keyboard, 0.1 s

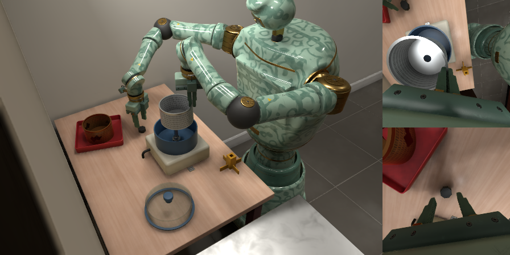R -251 873 1086, 0 100 0, 40 -1 92, 50. L -16 676 939, 1 100 1, 100 -1 6, 3. Base. Camera 1695, -2 65 76, 100 3 0

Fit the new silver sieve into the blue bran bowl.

L> a2 f2 w2 x3
